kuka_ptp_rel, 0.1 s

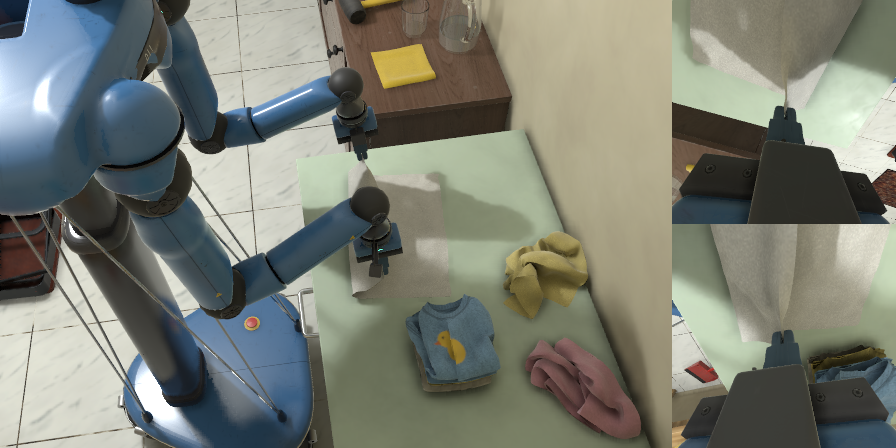R joints -19 1 109 -2 -104 -74, 436 -99 887, 10 0 -99, 99 4 10, 2. L joints -1 -2 115 0 -106 -87, 439 213 906, 13 0 -99, -99 -4 -13, 2. Torso joints 735. Base. Camera 297 -898 2172, 4 58 -81, 99 -13 -5

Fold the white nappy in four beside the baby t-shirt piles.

R: PTP_REL {A1 0.46, A2 0.81, A3 -1.05, A4 -0.23, A5 0.58, A6 0.55}
R: GRIP(0.0)
L: PTP_REL {A1 -0.34, A2 2.10, A3 -2.86, A4 -0.19, A5 0.63, A6 -0.84}
L: GRIP(0.0)
